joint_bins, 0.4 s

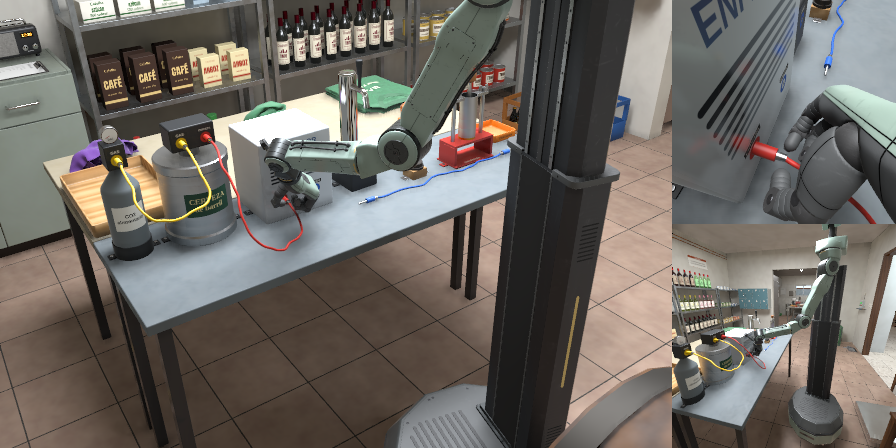R joints 47 20 63 -32 -76 138, 388 -503 62, 33 -39 -86, -94 -23 -26, 13, tips 22 33 128, 23 79 130, 8 52 89, -13 48 79. Torso joints 822. Base. Camera 757 1101 947, -26 -82 -50, -94 33 -4

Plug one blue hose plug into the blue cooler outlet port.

133 103 184 131 112 94 29 128 128 128 128 128 128 128 128 128 128 128 128 128 128 128 128
